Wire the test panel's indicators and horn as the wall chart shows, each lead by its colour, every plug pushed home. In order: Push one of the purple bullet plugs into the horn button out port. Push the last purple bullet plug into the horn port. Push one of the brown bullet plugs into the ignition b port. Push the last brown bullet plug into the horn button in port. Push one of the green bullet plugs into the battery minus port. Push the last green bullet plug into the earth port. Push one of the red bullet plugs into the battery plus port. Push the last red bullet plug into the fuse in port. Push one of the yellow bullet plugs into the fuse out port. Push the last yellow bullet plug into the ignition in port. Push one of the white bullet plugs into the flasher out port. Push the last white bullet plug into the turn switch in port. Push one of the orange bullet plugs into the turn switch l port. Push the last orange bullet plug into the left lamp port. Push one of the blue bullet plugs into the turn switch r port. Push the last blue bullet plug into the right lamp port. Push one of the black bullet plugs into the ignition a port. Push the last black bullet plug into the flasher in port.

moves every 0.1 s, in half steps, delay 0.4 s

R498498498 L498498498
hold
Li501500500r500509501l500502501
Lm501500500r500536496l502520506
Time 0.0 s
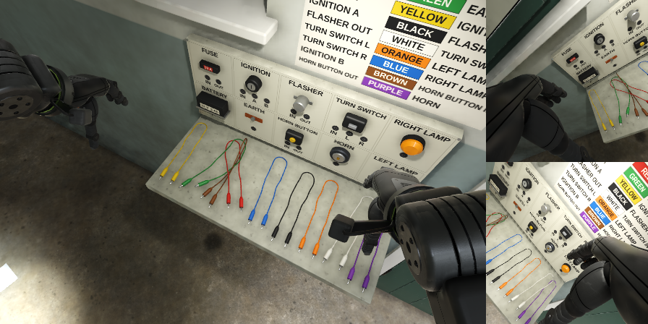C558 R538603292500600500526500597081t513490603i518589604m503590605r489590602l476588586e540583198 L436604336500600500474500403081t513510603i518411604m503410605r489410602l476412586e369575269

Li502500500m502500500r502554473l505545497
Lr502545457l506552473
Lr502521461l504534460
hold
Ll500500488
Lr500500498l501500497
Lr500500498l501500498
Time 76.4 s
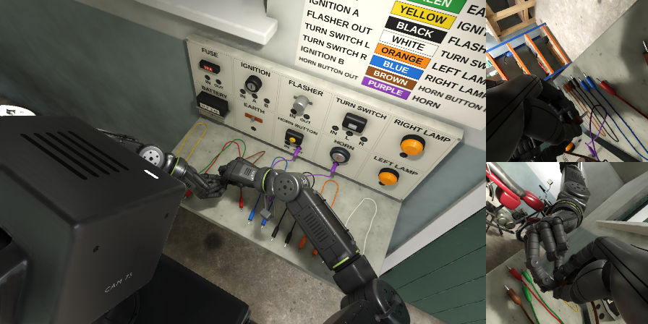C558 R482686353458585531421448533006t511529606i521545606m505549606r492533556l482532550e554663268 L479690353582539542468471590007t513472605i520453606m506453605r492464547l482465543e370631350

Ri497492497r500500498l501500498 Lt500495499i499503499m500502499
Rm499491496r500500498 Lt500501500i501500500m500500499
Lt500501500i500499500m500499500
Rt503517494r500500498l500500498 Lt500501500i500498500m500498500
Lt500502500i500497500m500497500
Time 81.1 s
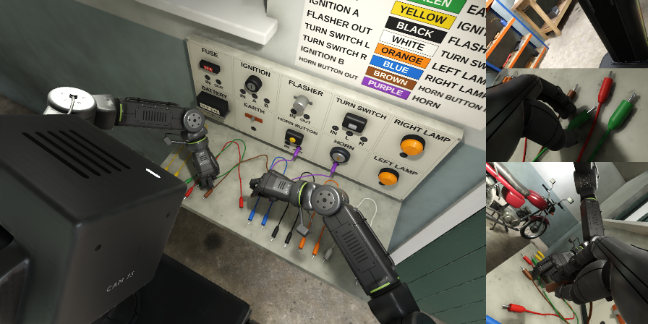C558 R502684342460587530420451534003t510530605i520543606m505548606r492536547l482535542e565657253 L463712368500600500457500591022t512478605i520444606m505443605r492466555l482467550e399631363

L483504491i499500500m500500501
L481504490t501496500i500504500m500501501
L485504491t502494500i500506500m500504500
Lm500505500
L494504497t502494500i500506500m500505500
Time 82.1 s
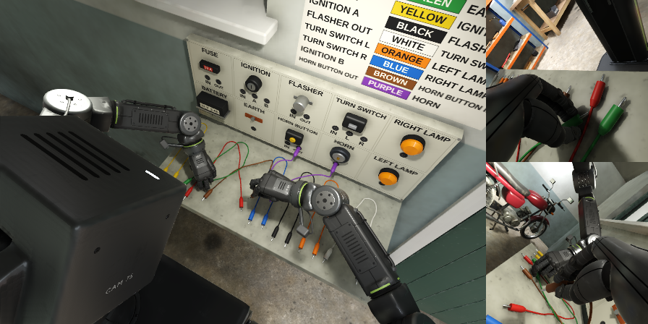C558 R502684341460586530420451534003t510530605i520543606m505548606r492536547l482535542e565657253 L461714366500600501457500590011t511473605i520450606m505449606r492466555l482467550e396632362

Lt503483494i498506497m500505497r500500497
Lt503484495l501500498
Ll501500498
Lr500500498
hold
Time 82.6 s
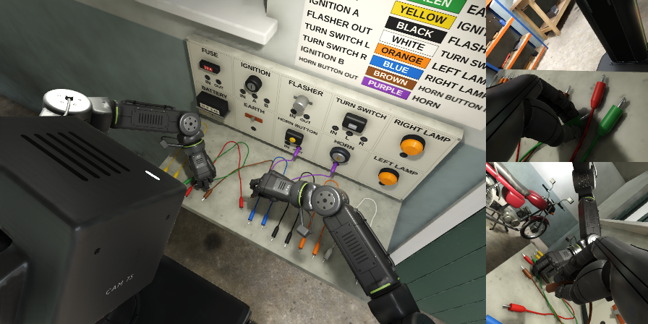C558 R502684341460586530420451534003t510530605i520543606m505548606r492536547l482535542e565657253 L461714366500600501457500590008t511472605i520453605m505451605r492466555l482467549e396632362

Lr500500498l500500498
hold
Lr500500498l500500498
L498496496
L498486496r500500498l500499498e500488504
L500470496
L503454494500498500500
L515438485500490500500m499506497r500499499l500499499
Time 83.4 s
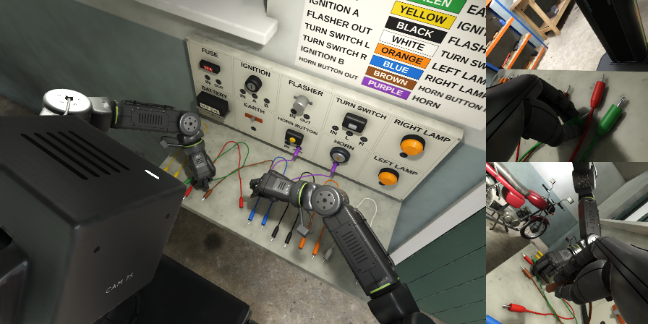C558 R502684342460586530420451534003t510530605i520543606m505548606r492536547l482535542e565657253 L461714366500600501457500590007t511472605i520453605m506451605r492466550l482467546e396632362

L526428476500478500500
L535438469500458500500
L537460466498440500500e472472497
L537482466498428500500r499499499
L537502466498426498500
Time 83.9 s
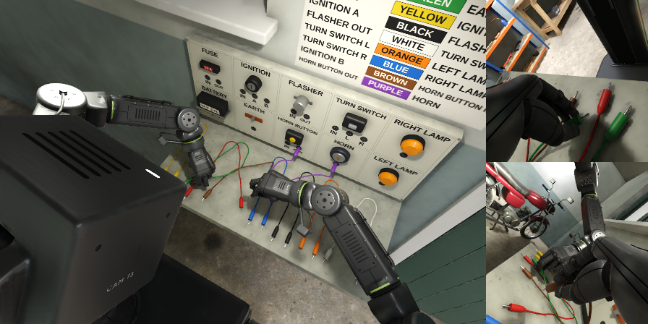C558 R502684342460586530420451534003t510530605i520543606m505548606r492536547l482535542e565657253 L461708365500600501456500590007t511471605i520453606m506451605r492466548l482466543e394628363

L539524466500432498500
L539546464500442498500
L533558469500462498500
L522562478500480498500
L511554487e524526502
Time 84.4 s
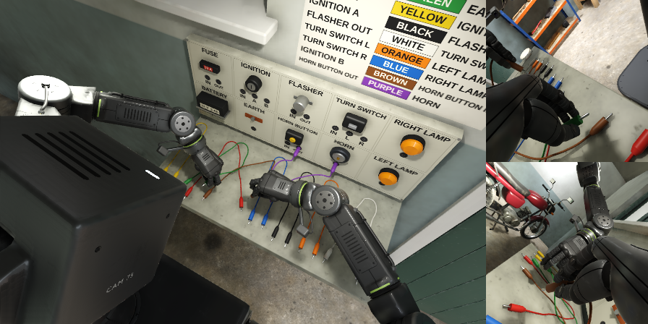C558 R502684342460586530420451534003t510530605i520543606m505548606r492536547l482535542e565657253 L469700359499600500424499565007t511471605i520453606m505451605r491465547l482465543e389622362

L503540494t502489497i499506498m500504499e518520500
L502524496t501496499i500502499m500502499e512512501
L500512498t500501500i500499500m500499500
Lt500501500i500498500
Lt500502500i499498500m500498500
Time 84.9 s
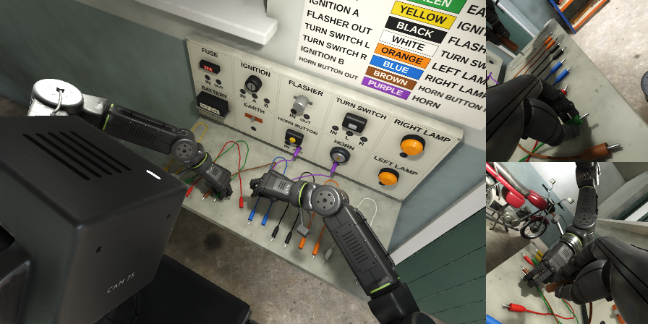C558 R502684342460586530420451534003t510530605i520543606m505548606r492536547l482535542e565657253 L475711354499600500409500542007t511471605i520453606m505451605r491464547l482465543e394626363

L500494498t500502500i500497500m500498500
L500486498t500506500i500493500m500494500r500501501l500500501
L500472498t501505500i500492500r500502503
L500462498t501503500i500495500m500497500r500501505l500502504
L498458498l501503504
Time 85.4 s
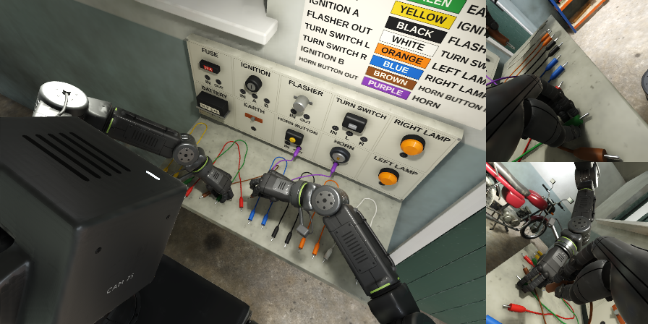C558 R502684341460586530420451534003t510530605i520543606m505548606r492536547l482535542e565658253 L475714354500600500409500542010t511473605i520451606m505449605r491464547l482465543e395628363

L498458498r500500502l501501504
L500470498r500499503l501500503
hold
Lr500500502
Lr500500501l500500501
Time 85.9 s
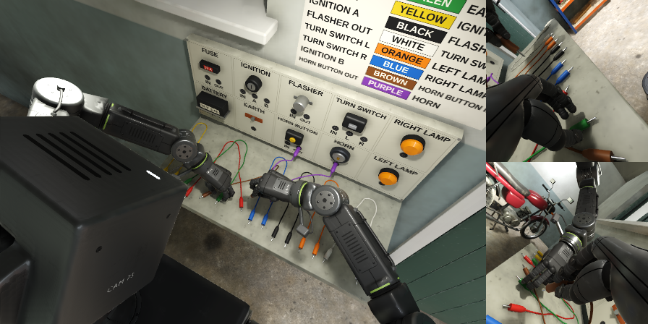C558 R502684342460586530420451534003t510530605i520543606m505548606r492536547l482535542e565658253 L475709354500600500409500542022t512478605i520444606m505444605r491466551l482467546e393625363

Lr500500501
Lr500500501
L498496496
L498488496r500501501
L500486498
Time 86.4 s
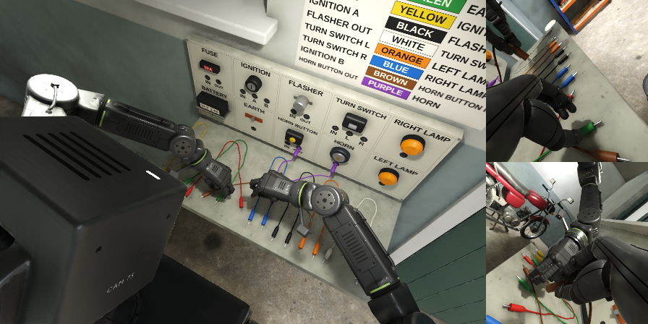C558 R502684342460586530420451534003t510530605i520543606m505548606r492536547l482535542e565658253 L476705354500600500409500542022t512478605i520444606m505444605r491465554l482467549e392623363

L500488498
hold
hold
hold
R502496496 L488492501500508500500
R504496496 L474488504500518500500
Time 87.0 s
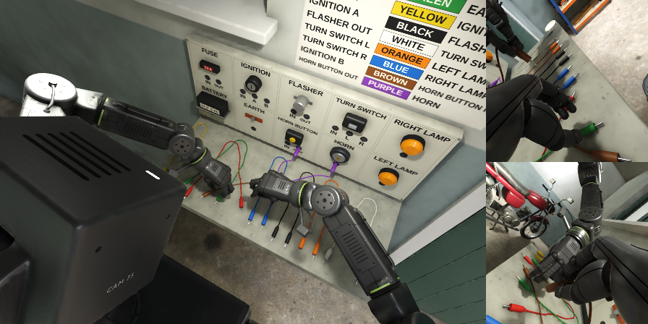C558 R502684342460586530420451534003t510530605i520543606m505548606r492536547l482535542e565658253 L475703354500600500409500542022t512478605i520444606m505444605r492466556l482467550e392622363

R507494493 L467486507500538500500e486500495
R511492491t504513496 L465488507500554500500
R513490491 L468490505500564500500
R515490491 L474494504498568500500
R513492491 L480498504500564500500
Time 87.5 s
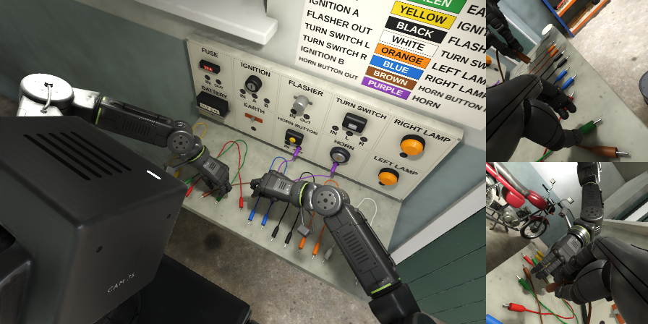C558 R503683341460587530420451534003t510530605i520543606m505548606r492536547l482535542e565657253 L473702355500600500412500548022t512478605i520444606m505444605r492466556l482467550e390622362

R511492491 L484504503500558500500
R509494491 L488510501500542500500
L490514501500528500500
L494512499
R500498498
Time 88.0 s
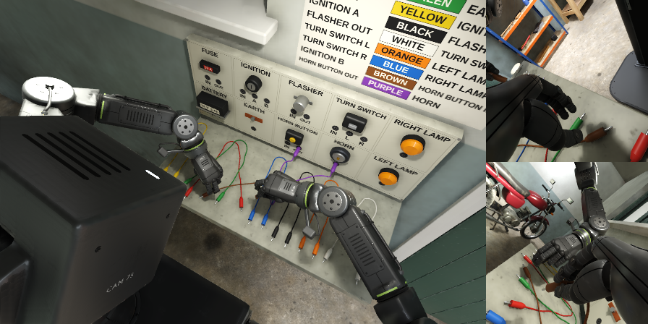C558 R506682340460586530420451534003t511530605i520543606m505548606r492536547l482535542e567656251 L467701356500600500442500581022t512478605i520444606m505444605r492466556l482467550e391624362

R500498498 L498502498500502502500
hold
L500498498
hold
L498502498
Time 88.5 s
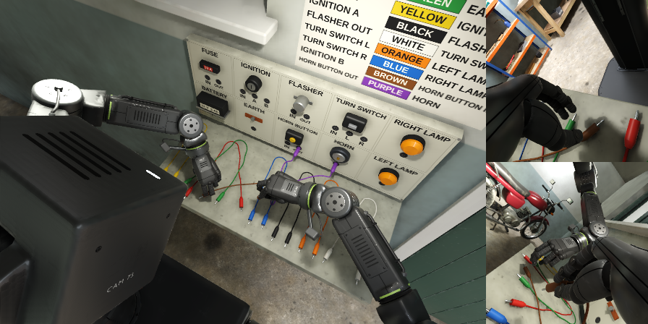C558 R507681339460586530420451534003t511530605i520543606m505548606r492536547l482535542e567656250 L466703356501600500456500590022t512478605i520444606m505444605r492466556l482467550e394626363

L496512498500498500500e506500501
L494524499500494500500
L494534501500490500500
L494538501502490500500
L494540499
L496536498
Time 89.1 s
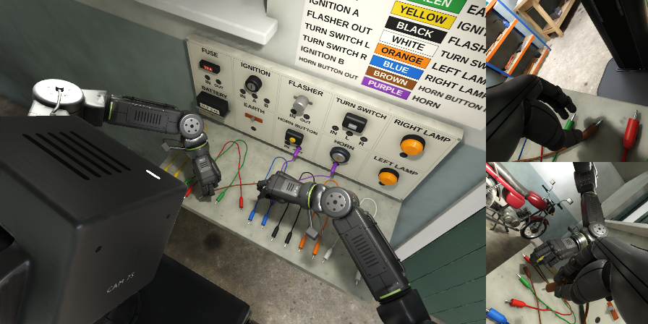C558 R507681339460586530420451534003t511530605i520543606m505548606r492536547l482535542e567656250 L465704356500600500456500590022t512478605i520444606m505444605r492466556l482467550e394626363

Rt502513496i498493497 L498528498500498498500
L500518498t501494500i500506500m500505500
L500510498
L500506498t501494500i499507500m500505500
Ri498496499 Lt500494500i499507500m500505500
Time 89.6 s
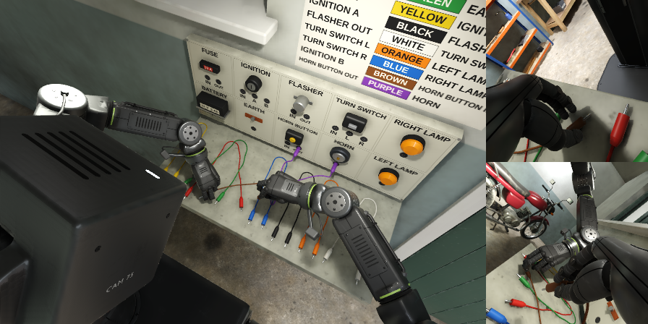C558 R507681339460586530420451534003t511530605i520543606m505548606r492536547l482535542e567656250 L464711357500600500451500587022t512478605i520444606m505444605r492466556l482467550e395629362

L500504496t500493499i500507499m500505500
Lt500492499i500507499m500505500
Lt500494498i500503499m500501499
Lt501489497i499504499m500502498r500500499l500500499
L500500498t501484495i498506498m499504497r500500497l500500498
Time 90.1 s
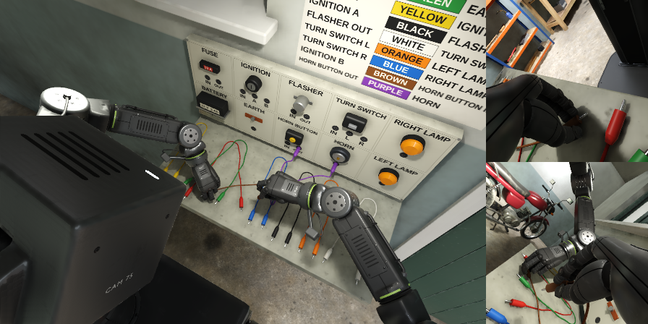C558 R507681339460586530420451534002t510531605i520542605m505548607r492536547l482535542e567655250 L464714357500600500451500587011t513474605i520451606m505450605r492466556l482467550e395631362

L500492496t502483494i498506497m499505497l501500498
R502498498 L500474496t502483495i498507497m499506498l501500498
R508494495 L502452496t502484495i498508497r500500498l501500498
R515492493 L504420496504500496500m500507497r500500498e478456504
R525488492502502500500 L511388493511502489500i498509497r500500498l500500498e464440501
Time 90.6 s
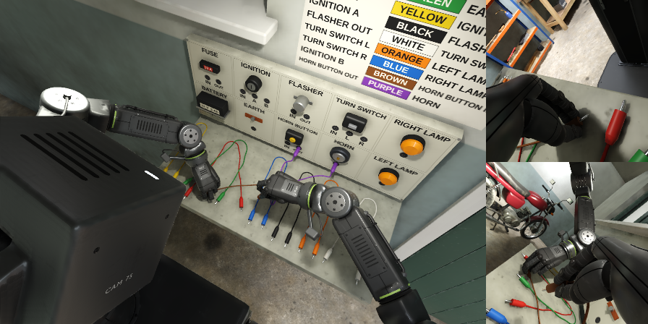C558 R507681339460586530420451534002t510531605i519542605m505548607r492536547l482535542e567656250 L464714357500600500451500587008t512473605i520454606m505452605r492466555l482467549e395631362

R531486491502504500500 L515374489520504476500e449434495
R533484489500506500500 L519382486531506463500r500500498l500500498
R533484489500506500500 L521398484540506450500
R535484489500506500500 L524414482545508444500
R535484489500506500500 L528422479545508442500r500499498l500499499
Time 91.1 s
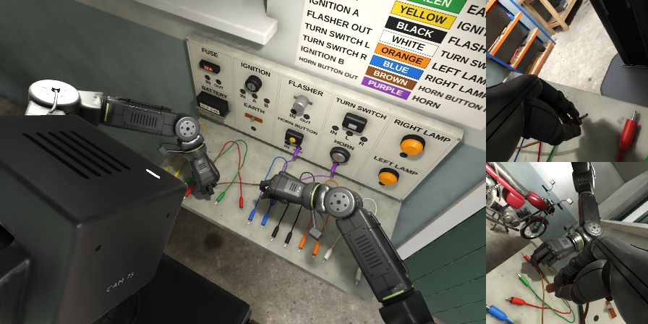C558 R508680339460586530420451534002t510531605i519542605m505548607r492536547l482535542e568655249 L465705356502600501451500587007t512472605i520453606m505451605r492466551l483467546e391624362

R535484489500508498500i499496498m500492496 L534428479547508442500
R535484489500508498500 L538434478547508443500
R535484491500508500500 L542438478547508442500
R535484491500506500500i500499499e512480483 L548442476547508442500
R537484491500506500500 L552444473547508442500
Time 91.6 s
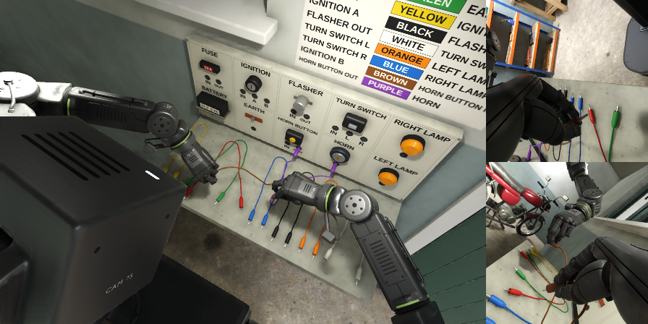C558 R516677337461586532421451537002t510531605i519542605m505548607r492536547l482535542e570652244 L470682355531591526453491588007t512472605i520453606m505452605r492467549l482467544e377616358

R535486489500506500500 L560446470543508446500
R531486489 L570446470538508452500
R525488492 L568450472527506463500
R520492494 L558460479518502476500
R512494497 L541474486
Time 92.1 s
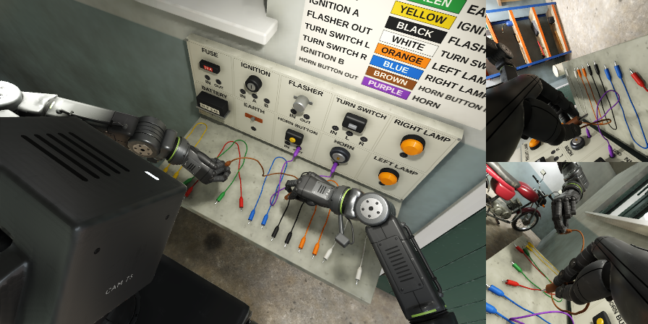C558 R524674335463587534423451541001t510531605i519539605m505548607r492536547l482535542e573648240 L482667351568553551452479585007t512472605i520453606m505452605r492466548l482466544e371618354

L521486492
hold
Rt504514496i500501501m500491496
hold
hold
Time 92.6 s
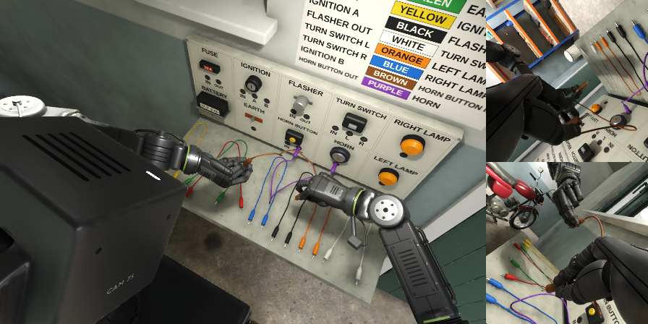C558 R530672334464586535424451543001t510531605i520539605m505548607r492536547l482535542e574646238 L495656346579525556449475583007t512472605i520453606m505452605r492466548l482466544e377630355

Rt503512496i499498499 L500500498
hold
hold
R498500498
hold
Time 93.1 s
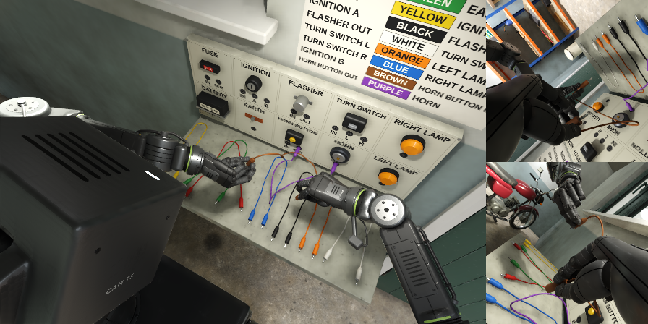C558 R530672334464586535424451543002t511532605i520542606m506549607r492536547l482535542e574646238 L496656346579524556449475582007t512472605i520453606m505452605r492466548l482466544e378630356

hold
B500503500
B500513500
R496498500 B500527500
B500540500
B499550500
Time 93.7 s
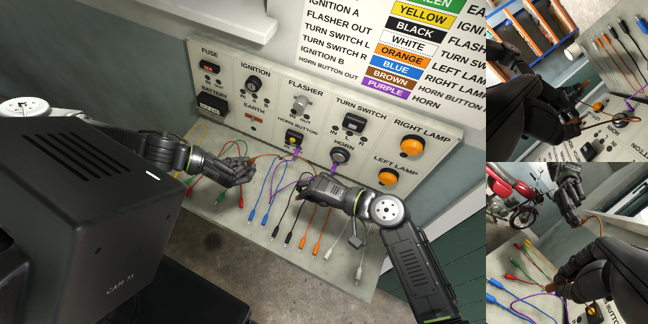C558 R530672334464586535424451543002t511532605i520542605m506549607r492536547l482535542e574646238 L496656346579524556449475582007t512472605i520453606m505452605r492466548l482466544e378631356

Lt503485495i498510496r500499499l500499499 B499557500
B499560500
B499559500
Rm498489494 B500555501
B500548501
